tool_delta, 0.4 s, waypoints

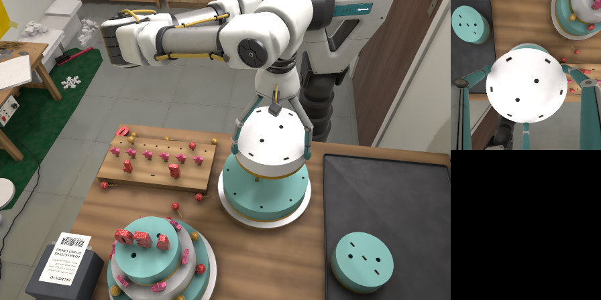R 80 586 482, 1 100 0, -79 1 62, 167, tips 0 -88 199, 78 45 199, -79 46 200. Base. Camera 1638, -3 79 61, 100 4 0

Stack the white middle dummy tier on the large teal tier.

R503509517499500498486t500515503i479487505m521489505 B500500500
